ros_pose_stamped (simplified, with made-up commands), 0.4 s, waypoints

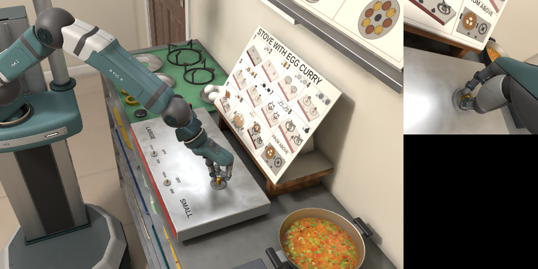R 506 518 85, 0 0 -100, 67 74 0, 0, tips 13 36 125, 22 55 125, 7 45 70. Base. Camera 1222 179 887, -72 29 -63, 37 93 0
pose: {position: {x: 0.5060, y: 0.5176, z: 0.0853}, orientation: {x: 0.358, y: 0.934, z: 0.002, w: 0.001}}
gripper: {position: 0.0000}
thumb: {thumb_x: 0.0130, thumb_y: 0.0362, thumb_z: 0.1253}
index: {index_x: 0.0221, index_y: 0.0550, index_z: 0.1249}
middle: {middle_x: 0.0066, middle_y: 0.0448, middle_z: 0.0696}
base: {forward: 0.0000, left: 0.0000, turn_left: 0.000}

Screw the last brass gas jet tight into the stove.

pose: {position: {x: 0.5064, y: 0.5177, z: 0.0846}, orientation: {x: 0.357, y: 0.934, z: 0.002, w: 0.000}}
thumb: {thumb_x: 0.0219, thumb_y: 0.0538, thumb_z: 0.1183}
index: {index_x: 0.0191, index_y: 0.0420, index_z: 0.1190}
middle: {middle_x: 0.0065, middle_y: 0.0447, middle_z: 0.0692}
